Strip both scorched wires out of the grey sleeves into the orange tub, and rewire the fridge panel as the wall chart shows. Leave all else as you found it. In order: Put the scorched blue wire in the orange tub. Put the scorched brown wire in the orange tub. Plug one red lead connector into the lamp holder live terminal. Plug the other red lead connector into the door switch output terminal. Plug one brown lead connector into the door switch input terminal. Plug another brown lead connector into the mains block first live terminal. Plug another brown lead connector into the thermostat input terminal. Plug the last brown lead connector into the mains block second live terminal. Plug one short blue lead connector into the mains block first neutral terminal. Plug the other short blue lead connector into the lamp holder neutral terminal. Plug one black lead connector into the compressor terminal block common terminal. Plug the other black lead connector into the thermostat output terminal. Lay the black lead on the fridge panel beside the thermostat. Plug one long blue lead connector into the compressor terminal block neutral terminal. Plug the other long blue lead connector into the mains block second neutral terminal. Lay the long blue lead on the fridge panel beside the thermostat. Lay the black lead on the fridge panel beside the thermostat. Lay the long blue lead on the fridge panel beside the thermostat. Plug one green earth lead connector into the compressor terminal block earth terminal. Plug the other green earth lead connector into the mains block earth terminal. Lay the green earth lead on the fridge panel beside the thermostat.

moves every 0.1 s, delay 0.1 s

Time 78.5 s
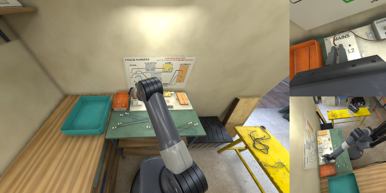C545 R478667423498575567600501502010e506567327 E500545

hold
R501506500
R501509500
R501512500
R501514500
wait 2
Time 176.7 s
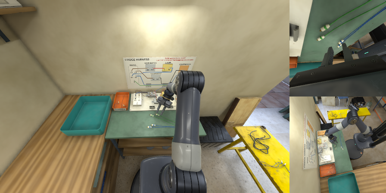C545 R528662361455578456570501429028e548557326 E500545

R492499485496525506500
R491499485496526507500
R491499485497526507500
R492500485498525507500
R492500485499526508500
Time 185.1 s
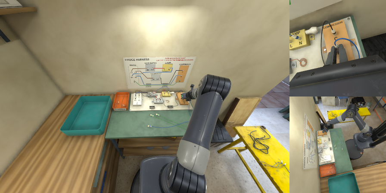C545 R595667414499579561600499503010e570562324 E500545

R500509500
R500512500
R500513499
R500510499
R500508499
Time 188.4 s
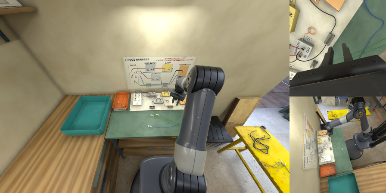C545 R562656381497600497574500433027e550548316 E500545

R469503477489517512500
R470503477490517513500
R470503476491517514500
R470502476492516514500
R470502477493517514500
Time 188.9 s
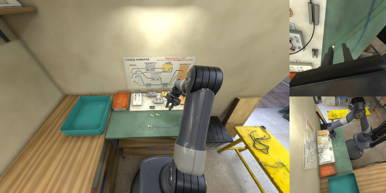C545 R545658369470594484549500413027e550547316 E500545

R470503477494517515500
R470503477495516515500
R471502477496517515500
R470502477497517516500
R470503477498517516500
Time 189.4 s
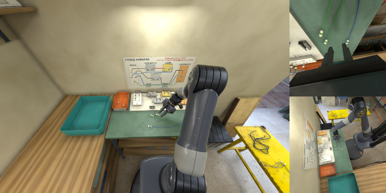C545 R528660357441580489518500402027e552545313 E500545

R470503477499517516500
R472505478500516516500
R475508480501515514500
R483514487501511510500
R492517493501506506500
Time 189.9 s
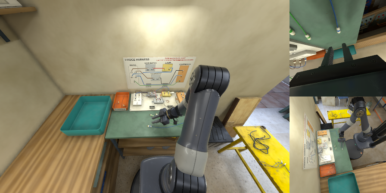C545 R513663345421560510488501401027e554549317 E500545

R498512497
hold
R500501499
hold
R500500499500500500494
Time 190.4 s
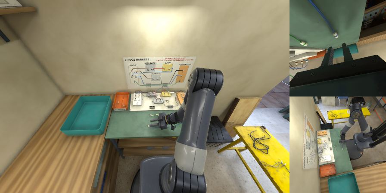C545 R512668344419557513485501401027e555552320 E500545

R497507498500499500500
R495516498500498500500
R495518499500498500500
R496515498
R498512498
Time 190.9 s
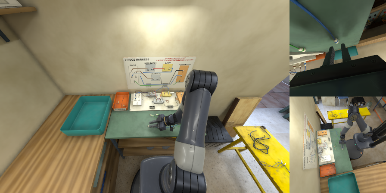C545 R510674344419557511487501401021e555558326 E500545

R499510499
R500505500
hold
R501501499500500500478
hold
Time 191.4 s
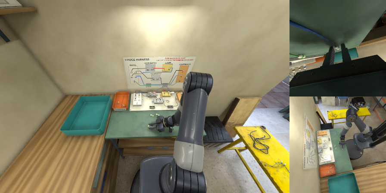C545 R509678344418557511487501401021e555561328 E500545

hold
hold
hold
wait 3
R494486501499493494500
R487472503499485489500
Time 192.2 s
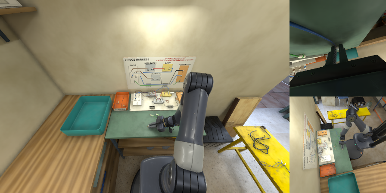C545 R509677344419557510488500401010e553558326 E500545

R479474505501480486500
R474485506502478486500
R471491507503478486500
R471492507504478486500
R470492508505478485500
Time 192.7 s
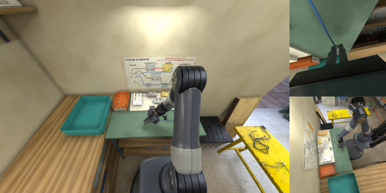C545 R496667347439577483528501404010e533547317 E500545

R470492507506478486500
R471492507508478487500
R471492508509478488500
R472492511510478489500
R476492515511478489500
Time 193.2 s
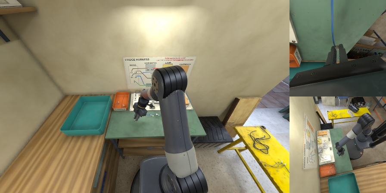C545 R479663352471592476565501424010e516547312 E500545

R484493522512478490500
R492495527512477491500
R501497529513477493500
R507498529514478494500
R511498529515478495500
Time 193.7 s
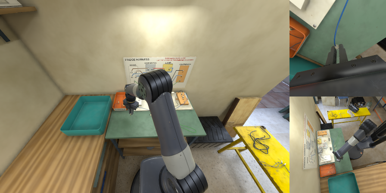C545 R473660364493599489589501455010e509550312 E500545

R512498529516478496500
R512498530516478497500
R512499529516478498500
R512499528516478500500
R512498529515478501500
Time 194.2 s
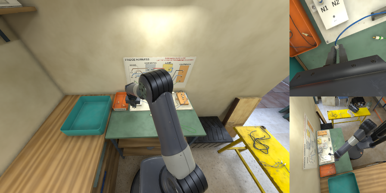C545 R479660382499598520600501501010e511549312 E500545

R513498529515478502500
R512499528515478504500
R511499526514479505500
R510499523512482505500
R509500523511483505500
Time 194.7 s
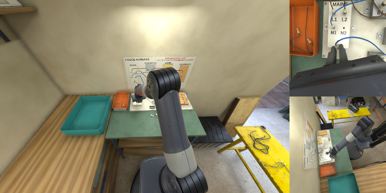C545 R485660398480589542591501541010e519549316 E500545

R508502525510483506500
R507504526508486505500
R501509521505492503500
R496511513
R497507506
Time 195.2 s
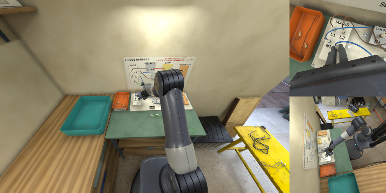C545 R488663410463580547580501561010e523557325 E500545

hold
hold
hold
hold
R501501499
R501504499501500500500
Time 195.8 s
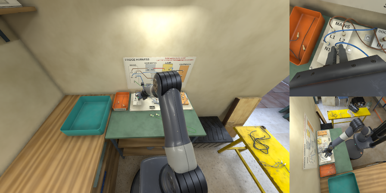C545 R487665412463580547580500561010e523558326 E500545

R501505499
R501504499
R501504498
R501505498
hold
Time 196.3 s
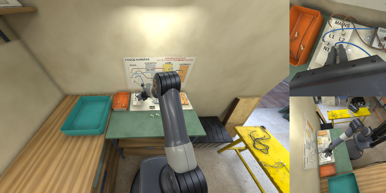C545 R487667412463579549580500561010e523559327 E500545

hold
hold
R501506499
R501509499
R501511498
R501513498
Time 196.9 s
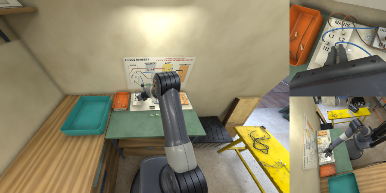C545 R487668412463579549580500561010e522560328 E500545

R501510498
R501509498
R501503498
R501498498
R501497498
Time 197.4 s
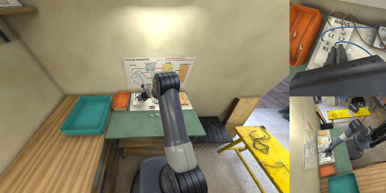C545 R487668412463579549580500561010e523560327 E500545

hold
hold
R501498498
R501499498500500500513
hold
hold
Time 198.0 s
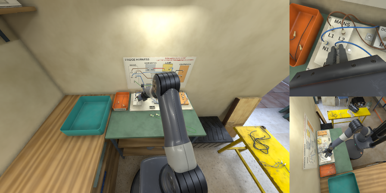C545 R487668412464580548580500561017e522560327 E500545

hold
R502496498500500500494
R506480492499497500500
R512463485498494498500
R520462482496486495500
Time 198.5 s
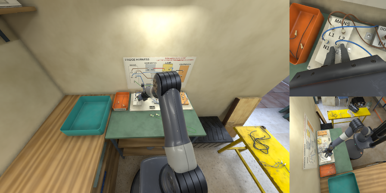C545 R489662409463580546578500563017e525553322 E500545

R527473481493479493500
R536486483492476492500
R541496483493475491500
R543501483494475490500
R543502484495476489500
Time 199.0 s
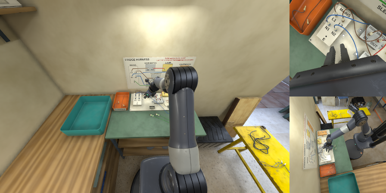C545 R507653400462590521546499589017e535550320 E500545

R543503484496476488500
R543503484497475488500
R544502484498475488500
R544502484499475488500
R543502484500475488500
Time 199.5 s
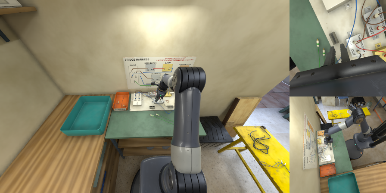C545 R530654391478597501501499600017e542550320 E500545

R542502484502476489500
R542502484503477489500
R539503485503478490500
R528509489502485493500
R515513494501493496500
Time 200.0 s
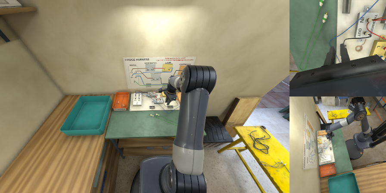C545 R552656383497600500459499591017e546547316 E500545

R507509497
hold
hold
hold
R504511497500496500496
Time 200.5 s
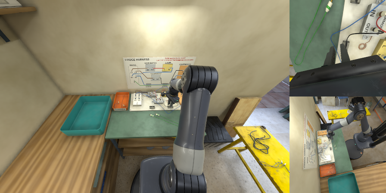C545 R555659382499600501456499590017e547547317 E500545

R508523494500492500500
R510527492500492500496
R509526492501492500500
R508525493501493500500
R507522494500495500500
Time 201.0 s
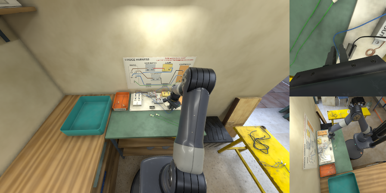C545 R559673379499600501444499583012e550553322 E500545

R504518497500497499500
R502514498
R500507499
hold
hold
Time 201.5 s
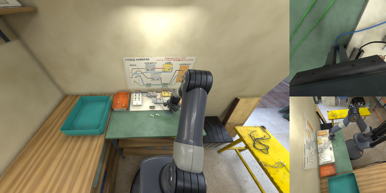C545 R560679378500600501441499581012e551556325 E500545

R500500499500500500497
hold
R500500499500500500497
hold
R501500499500500500497
hold
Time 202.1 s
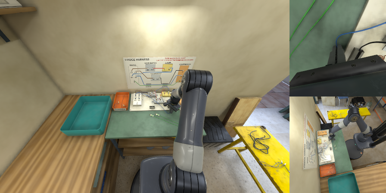C545 R560679378500600501441499581001e551556325 E500545

hold
R498489500500505501500
R496479501500510502500
R495476502499513502506
R494480503499515503500
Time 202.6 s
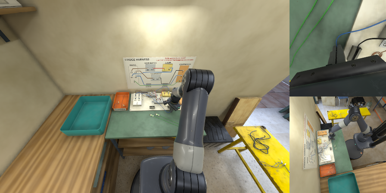C545 R559674379498600501450498586001e550553322 E500545

R491484505499516503500
R489487507499516503500
R486492510499516503500
R485496511499516503500
R486498513499516503500
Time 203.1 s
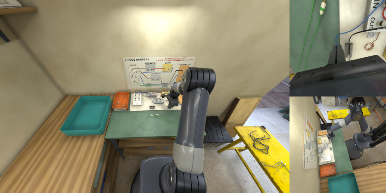C545 R553667383493600500478499598002e548552322 E500545

R489500514499515503500
R492501514500510502500
R494502512500505501500
R497501507500502500500
hold
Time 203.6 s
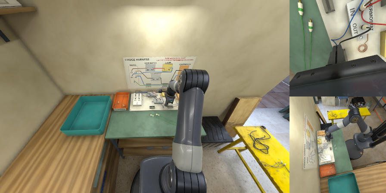C545 R548668390489599500497500600002e547556325 E500545

hold
R501499499
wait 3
R501499500
hold
hold
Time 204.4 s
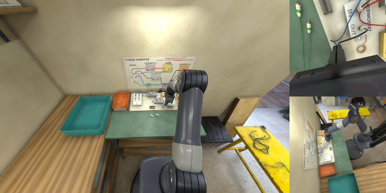C545 R548668391489599500497500600002e547556326 E500545

hold
R499504499500503507500
R499508499500506513500
R500510500501505512500
R500510500501501508500
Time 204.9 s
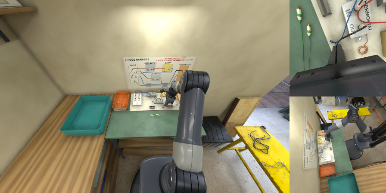C545 R548671391476597502503499600002e551559327 E500545

R499512499500500505500
R500512499
R500507498
R500501499
hold
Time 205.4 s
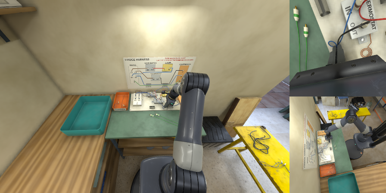C545 R548675391472596502503499600002e553562329 E500545

hold
hold
hold
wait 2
R501501495500493500500
R502501491500485500500
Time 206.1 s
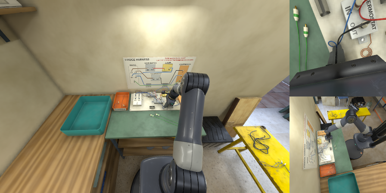C545 R548675390472596501499499600002e553562329 E500545

R503501489500482499500
R503501490500484499510
R502501493499490500500
hold
hold
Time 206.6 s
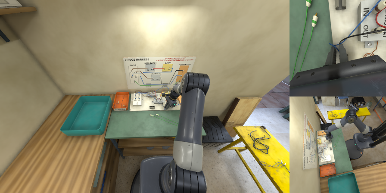C545 R549675387473596494477499597012e553562329 E500545

R500498499500501500506
R500484499500503499500
R499470499500507499500
R499473498500515499500
R499487498500522499500
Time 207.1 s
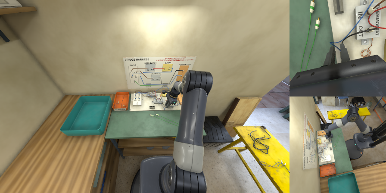C545 R549666387473596498490500599018e552556324 E500545

R499493499500526498500
R499493499500527498500
R498494499500526498500
R498494499500526498500
R498494498499527499500
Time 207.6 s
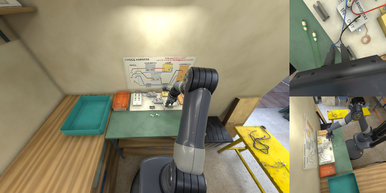C545 R548663387479597510540499592018e550550319 E500545

R498494498499527499500
R497495499499527499500
R496495499499526499500
R497496498499527498500
R497496498498527499500
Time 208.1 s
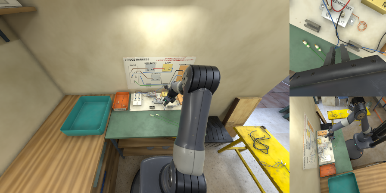C545 R546661386488598517579500561018e546546315 E500545

R496495498498527499500
R496496498499526499500
R495496498499527500500
R496496498498527500500
R496496499498526500500
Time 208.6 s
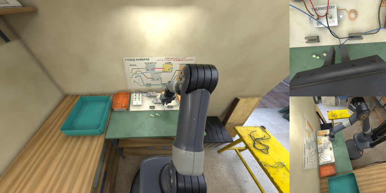C545 R544659385497598517599501513018e542544313 E500545

R496497499498526500500
R496497499498527500500
R495497499498527501500
R495497499498527501500
R495497499498527500500
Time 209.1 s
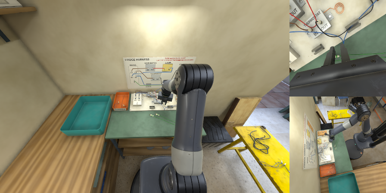C545 R541657385504599513593501463018e539544314 E500545

R495498500499527501500
R496498501499526501500
R496498502499526501500
R496498502499527502500
R496498502499527502500
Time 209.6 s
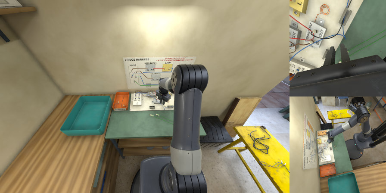C545 R538656386507600507563501422018e537546316 E500545

R496499502499526502500
R496499503499527502500
R497499503499527502500
R497500503500527502500
R497500503500527502500
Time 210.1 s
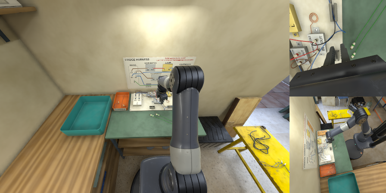C545 R536656388505600502516501401018e536548319 E500545

R497500504500526502500
R498500504500526502500
R498500504501527502500
R497500504501527502500
R497500505501526502500
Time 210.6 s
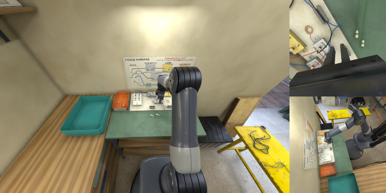C545 R534657391502600500465501406018e536551321 E500545

R497501506501525502500
R496504506501520501500
R496507506500513501500
R497505504500506501500
R500501501500502500500
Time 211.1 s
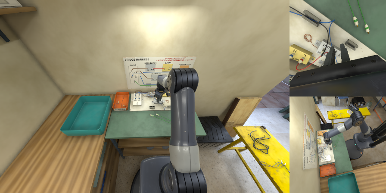C545 R532659394499600500438500422018e536554324 E500545

hold
hold
R503504497507501496496
R506508496513504491500
R506508495514505489500
